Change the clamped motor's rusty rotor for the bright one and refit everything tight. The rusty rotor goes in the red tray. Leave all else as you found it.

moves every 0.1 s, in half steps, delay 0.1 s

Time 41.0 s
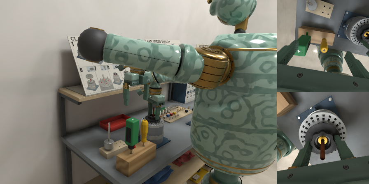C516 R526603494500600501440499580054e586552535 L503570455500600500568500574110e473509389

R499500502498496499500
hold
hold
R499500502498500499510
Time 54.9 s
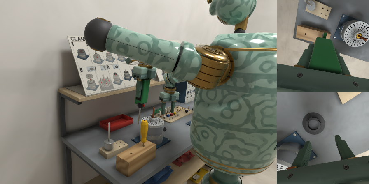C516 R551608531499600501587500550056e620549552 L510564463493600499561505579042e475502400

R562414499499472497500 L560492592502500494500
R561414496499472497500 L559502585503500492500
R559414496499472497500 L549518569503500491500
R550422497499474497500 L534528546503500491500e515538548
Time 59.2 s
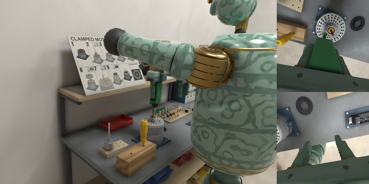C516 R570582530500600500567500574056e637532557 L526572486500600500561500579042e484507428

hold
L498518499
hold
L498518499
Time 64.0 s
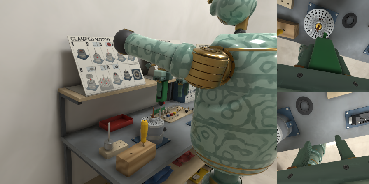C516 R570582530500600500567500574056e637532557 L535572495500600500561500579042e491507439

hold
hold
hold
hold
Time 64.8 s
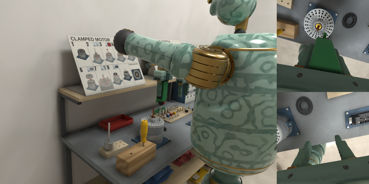C516 R570582530500600500567500574056e637532557 L535572495500600500561500579042e491507439

hold
hold
L498514499
hold
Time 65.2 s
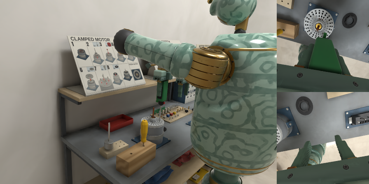C516 R570582530500600500567500574056e637532557 L535572495500600500561500579042e491507439

hold
hold
L498514499
hold
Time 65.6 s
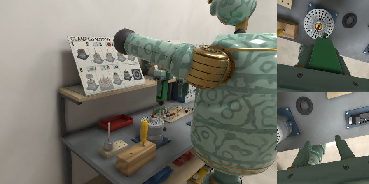C516 R570582530500600500567500574056e637532557 L535572495500600500561500579042e491507439

hold
hold
hold
hold
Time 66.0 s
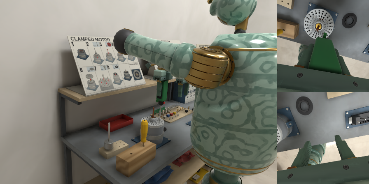C516 R570582530500600500567500574056e637532557 L535572495500600500561500579042e491507439

hold
hold
hold
hold
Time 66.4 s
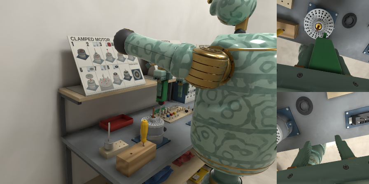C516 R570582530500600500567500574056e637532557 L535572495500600500561500579042e491507439

hold
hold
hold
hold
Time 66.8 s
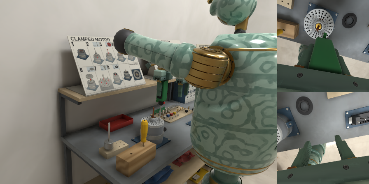C516 R570582530500600500567500574056e637532557 L535572495500600500561500579042e491507439

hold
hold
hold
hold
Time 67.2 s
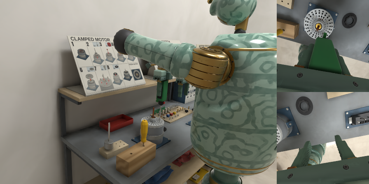C516 R570582530500600500567500574056e637532557 L535572495500600500561500579042e491507439

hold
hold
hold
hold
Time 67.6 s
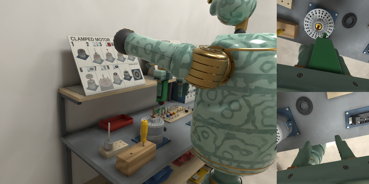C516 R570582530500600500567500574056e637532557 L535572495500600500561500579042e491507439

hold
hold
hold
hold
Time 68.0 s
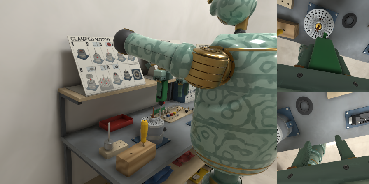C516 R570582530500600500567500574056e637532557 L535572495500600500561500579042e491507439

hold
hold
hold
L499500497
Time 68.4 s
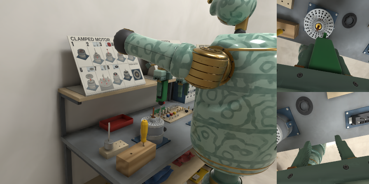C516 R570582530500600500567500574056e637532557 L535572495500600500561500579042e491507439

L498488499
L492476505
L484470515
L468480531
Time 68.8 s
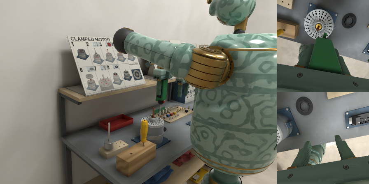C516 R569582531500600500567500574056e637532557 L534570496500600500561500579042e491505438

L455492543
L462502535
L479506518
L494512504
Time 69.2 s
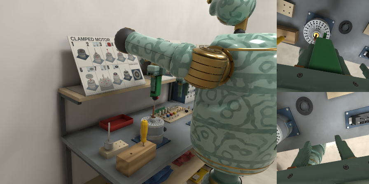C516 R569582531500600500567500574056e637532557 L526568503500600500561500579042e492506440

L500516500
L503518499
L500516500
L501512498
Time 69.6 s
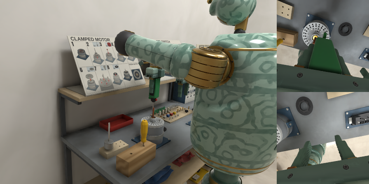C516 R570582531500600500567500574056e637532557 L525571503500600500561500579042e492508440

L501510498
L501512498
hold
hold
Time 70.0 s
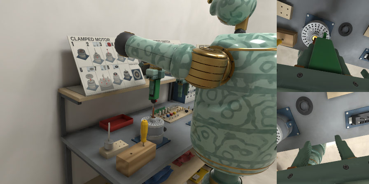C516 R570582530500600500567500574056e637532557 L525572503500600501561500579042e491509440

hold
hold
hold
hold
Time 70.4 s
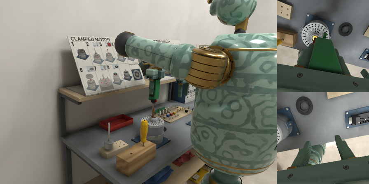C516 R570582530500600500567500574056e637532557 L525572503500600500561500579042e492509440

hold
hold
hold
hold
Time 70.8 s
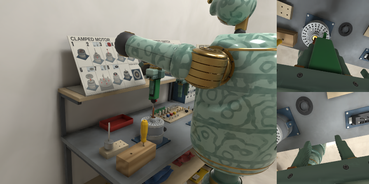C516 R570582530500600500567500574056e637532557 L525572503500600500561500579042e492509440

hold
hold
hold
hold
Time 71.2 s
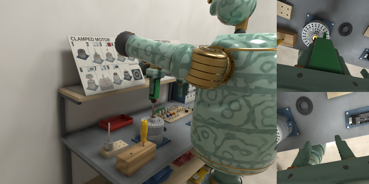C516 R570582530500600500567500574056e637532557 L525572504500600500561500579042e492509440

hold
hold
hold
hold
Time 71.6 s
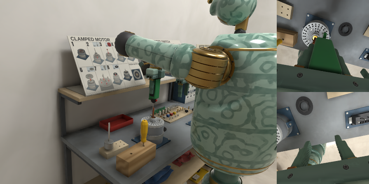C516 R570582530500600500567500574056e637532557 L525572503500600500561500579042e492509440

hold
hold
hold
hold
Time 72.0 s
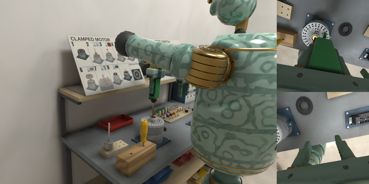C516 R570582530500600500567500574056e637532557 L525572503500600500561500579042e492509440

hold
L498518499
hold
hold
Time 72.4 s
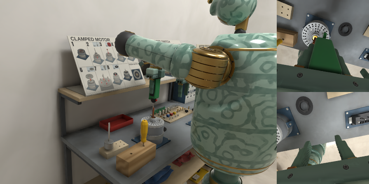C516 R570582530500600500567500574056e637532557 L525571504500600500561500579042e492509440

hold
L501516498
hold
hold
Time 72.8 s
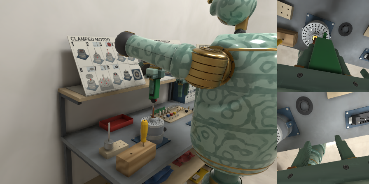C516 R570582530500600500567500574056e637532557 L525572504500600500561500579042e492509440

hold
hold
hold
hold
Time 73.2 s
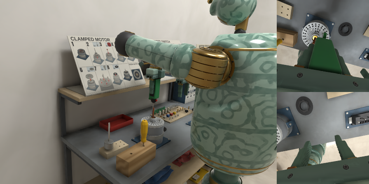C516 R570582530500600500567500574056e637532557 L525572503500600500561500579042e492509440

hold
hold
hold
hold
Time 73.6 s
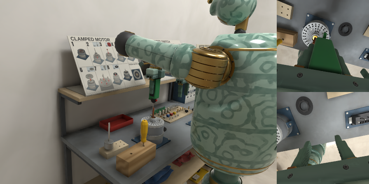C516 R570582530500600500567500574056e637532557 L525572503500600500561500579042e492509440

hold
L498512499
L498502499
L499488497
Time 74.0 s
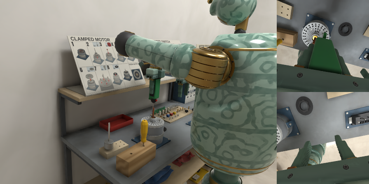C516 R570582530500600500567500574056e637532557 L525572503500600500561500579042e492509440

L495478492
L485470482
L469480463
L456490450e463500448
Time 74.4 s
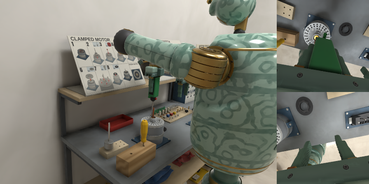C516 R570582531500600500567500574056e637532557 L524569502500600500561500579042e490506438

L464502459
L481508476
L495512492
L501516498
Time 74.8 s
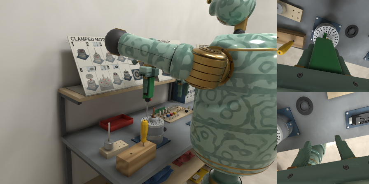C516 R569582530500600500567500574056e637532557 L517569494500600500561500579042e485507430

L500516500
L501516498
L501514498
L501512498
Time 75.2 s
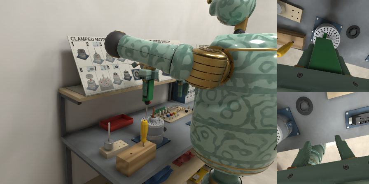C516 R569582531500600500567500574056e637532557 L516572494500600500561500579042e484509430

L501512498
hold
hold
hold
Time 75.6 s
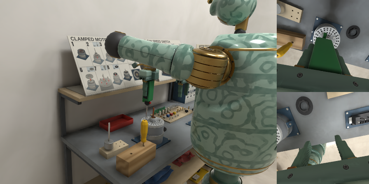C516 R570582530500600500567500574056e637532557 L517573494499600501561500579042e484510430

hold
hold
hold
hold
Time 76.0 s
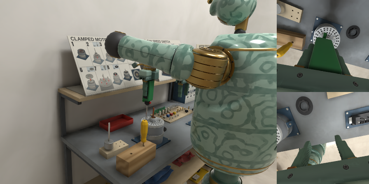C516 R570582530500600500567500574056e637532557 L517572494500600501561500579042e484510430

hold
hold
L499516497
hold
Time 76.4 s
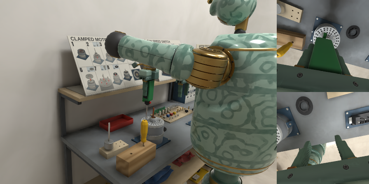C516 R570582530500600500567500574056e637532557 L517572494499600501561500579042e484509430

hold
hold
hold
hold
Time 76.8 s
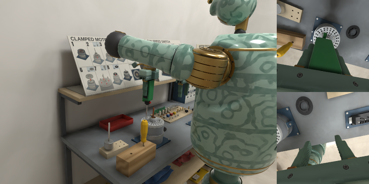C516 R570582530500600500567500574056e637532557 L517572494500600501561500579042e484509430

hold
hold
hold
L498518499
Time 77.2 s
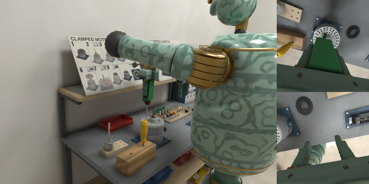C516 R570582530500600500567500574056e637532557 L517572494500600501561500579042e484509430

hold
hold
L501518498
hold
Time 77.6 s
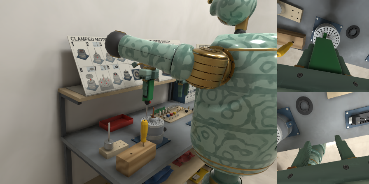C516 R570582530500600500567500574056e637532557 L517572494500600500561500579042e484509430

L499518497
hold
hold
hold
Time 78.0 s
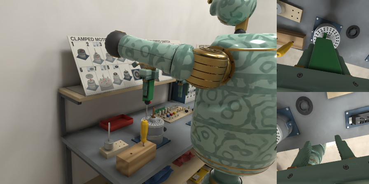C516 R570582530500600500567500574056e637532557 L517572494500600500561500579042e484509430

hold
hold
hold
hold
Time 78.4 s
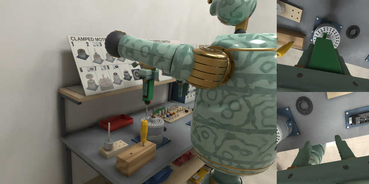C516 R570582530500600500567500574056e637532557 L517572494500600500561500579042e484509430

hold
hold
hold
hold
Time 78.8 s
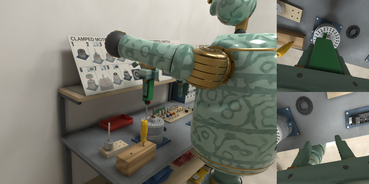C516 R570582530500600500567500574056e637532557 L517572494500600500561500579042e484509430

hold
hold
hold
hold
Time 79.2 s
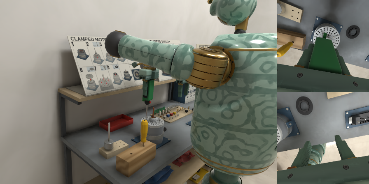C516 R570582530500600500567500574056e637532557 L517572494500600500561500579042e484509430

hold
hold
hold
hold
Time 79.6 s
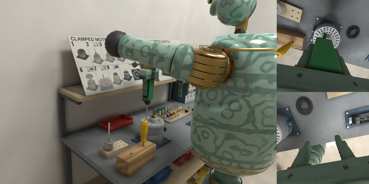C516 R570582530500600500567500574056e637532557 L517572494500600500561500579042e484509430

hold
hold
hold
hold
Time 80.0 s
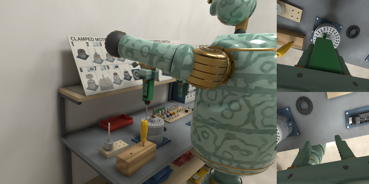C516 R570582530500600500567500574056e637532557 L517572494500600500561500579042e484509430

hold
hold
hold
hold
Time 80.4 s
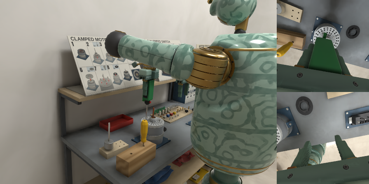C516 R570582530500600500567500574056e637532557 L517572494500600500561500579042e484509430

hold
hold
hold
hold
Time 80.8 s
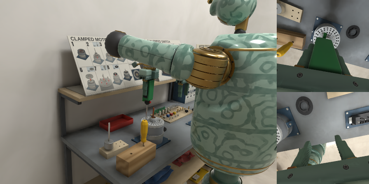C516 R570582530500600500567500574056e637532557 L517572494500600500561500579042e484509430

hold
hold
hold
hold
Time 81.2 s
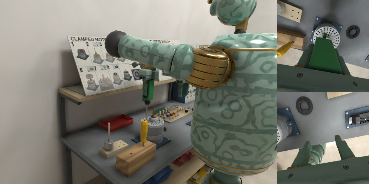C516 R570582530500600500567500574056e637532557 L517572494500600500561500579042e484509430

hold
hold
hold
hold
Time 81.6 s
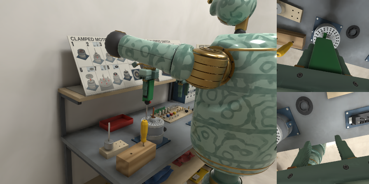C516 R570582530500600500567500574056e637532557 L517572494500600500561500579042e484509430

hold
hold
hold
R472506477 L498490493
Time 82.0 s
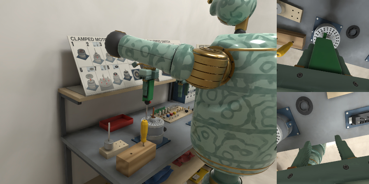C516 R570582530500600500567500574056e637532557 L517572494500600500561500579042e484509430

R444512454497498501500 L495468483
R428510436497498503500 L482464451499502502500
R428504429 L472478418501502503500
R429498425499500502500 L466492400501502503500
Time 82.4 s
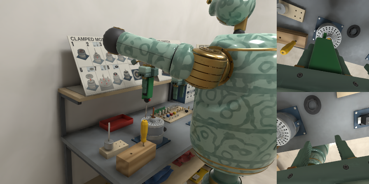C516 R560584523499600498567502574056e625534557 L515567490499600500562500579042e482505425

R429496425497498501500 L462500399e466508400
R428496427 L461508401
R428500429499500502500e406506460 L464512400
R427508431e409512452 L468516399
